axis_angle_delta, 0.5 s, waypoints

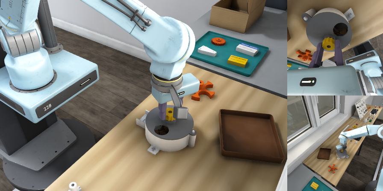R 624 -2 76, 0 0 -100, -47 -88 0, 30. Camera 857 -409 518, -45 62 -64, 81 59 0

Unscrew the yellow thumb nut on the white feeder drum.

position: 0.1 -0.4 0.2; rotation: 0.00 0.00 1.00 6.5; gripper: 4.0
